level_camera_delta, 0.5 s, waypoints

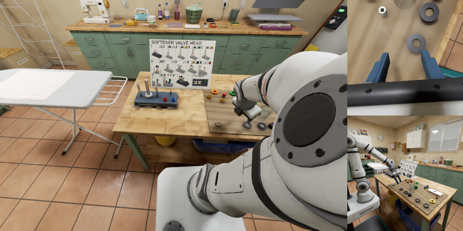R 351 441 362, 45 87 19, 39 0 -92, 53. Base. Camera 527, 0 77 63, 100 0 0

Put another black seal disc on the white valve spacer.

R542503489500511499500
